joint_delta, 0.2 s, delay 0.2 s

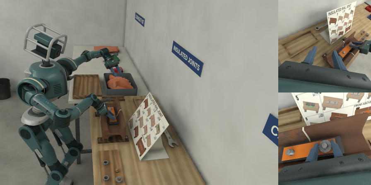R joints 82 30 -93 114 -140 67 70, 503 -4 126, 63 31 -71, 43 -90 0, 38. L joints 71 88 -44 125 -86 65 15, 440 309 320, 67 -32 -66, -43 -90 1, 50. Torso joints 398. Base. Camera 890 -1324 1018, -15 88 -45, 97 21 9

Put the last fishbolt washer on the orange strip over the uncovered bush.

R500500500500500500500515 B500500500
